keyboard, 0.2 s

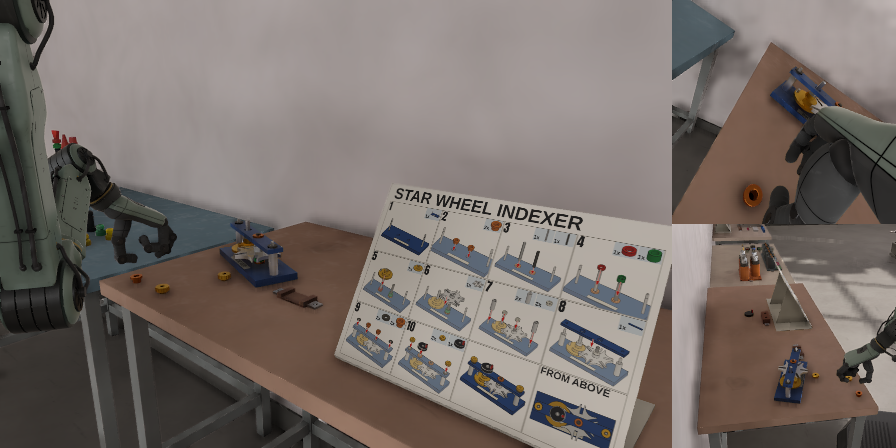R -421 393 1107, 1 100 1, 83 -1 56, 21, tips 22 28 129, 22 84 130, 8 52 89, -13 48 79. Base. Camera 442, 0 27 96, 100 1 0

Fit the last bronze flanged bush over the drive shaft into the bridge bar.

> a14 f11 s4
